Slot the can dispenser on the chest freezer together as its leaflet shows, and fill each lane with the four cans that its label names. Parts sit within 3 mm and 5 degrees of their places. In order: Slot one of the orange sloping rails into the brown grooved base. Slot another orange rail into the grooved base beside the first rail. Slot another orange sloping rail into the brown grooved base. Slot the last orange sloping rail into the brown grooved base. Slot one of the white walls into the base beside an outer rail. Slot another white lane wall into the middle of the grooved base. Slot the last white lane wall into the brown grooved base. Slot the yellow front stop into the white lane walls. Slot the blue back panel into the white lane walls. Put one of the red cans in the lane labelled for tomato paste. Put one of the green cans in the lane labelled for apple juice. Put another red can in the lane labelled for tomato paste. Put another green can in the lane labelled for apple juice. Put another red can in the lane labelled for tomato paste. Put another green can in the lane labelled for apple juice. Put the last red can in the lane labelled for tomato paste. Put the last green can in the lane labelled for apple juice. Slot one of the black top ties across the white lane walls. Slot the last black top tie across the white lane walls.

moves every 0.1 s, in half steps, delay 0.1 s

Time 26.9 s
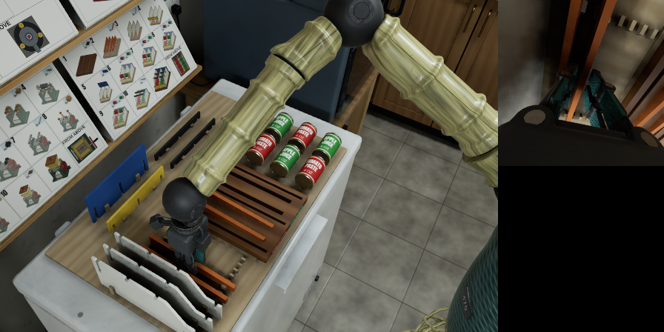C549 R475748393500600500552500585023e555627457

hold
hold
hold
hold
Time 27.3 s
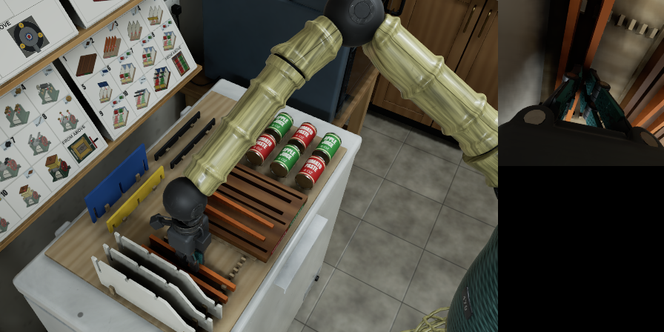C549 R476747393500600500552500585009e555627458

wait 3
R500480500
R500460500
R503446504e520476508
R506442511e526476517
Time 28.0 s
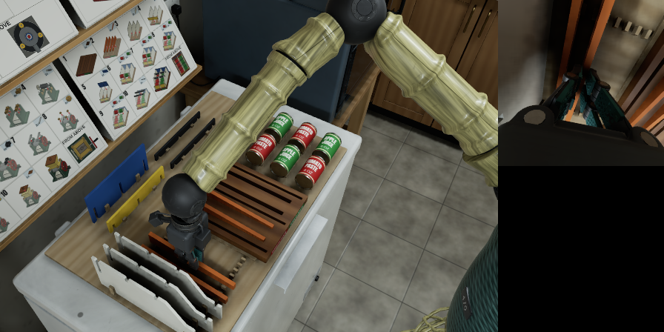C549 R476743393500600500552500585009e557624458

R519454533500500502500e537476534
R533468557e549478552
R545478575500500502500e558482566
R549482584500500502500e565484571
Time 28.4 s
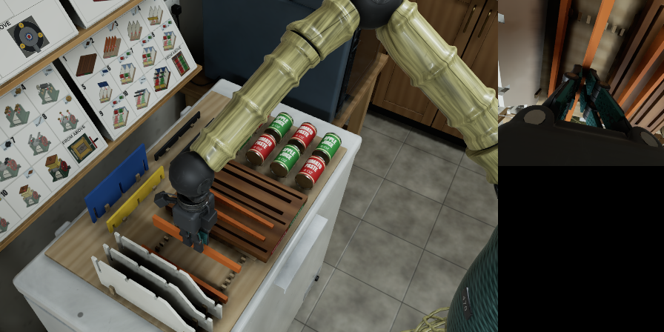C549 R478734398499600500552501585009e564619465

R551484586498500502500e569488572
R552484588e573492571
R552488588500500502500e573498570
R552496588500500502500e572502568
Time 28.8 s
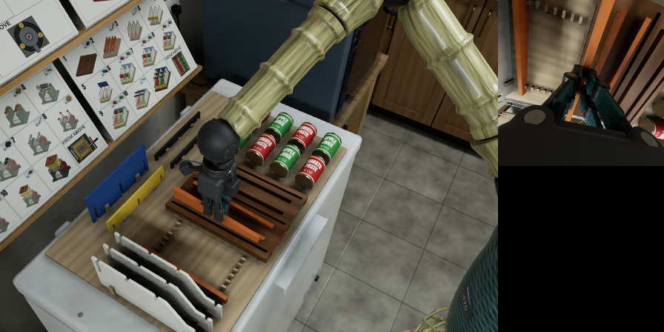C549 R490730419496600499552503585009e580617481

R549504586500500502500e572508566
R546512581500500502500e567514560
R539528566500500502500e548518546
R527538546e526518532
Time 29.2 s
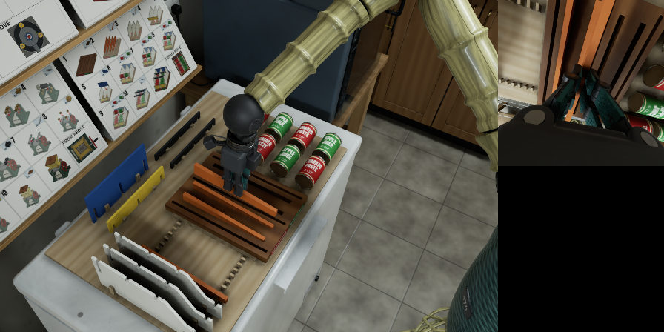C549 R501731437494600498552505585009e595619496

R513534524e507514517
R506526509
R502512502
R502504500
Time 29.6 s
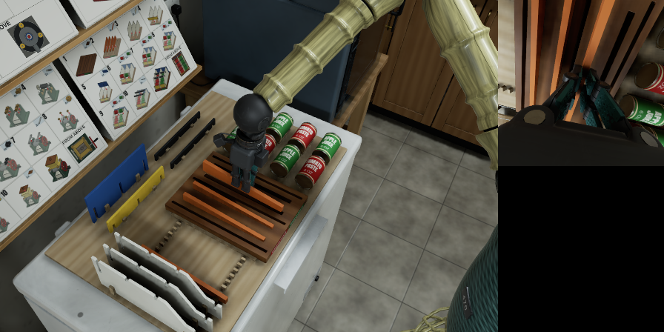C549 R505738444494600498552505585009e598622500

hold
hold
hold
R500502498
R500508500
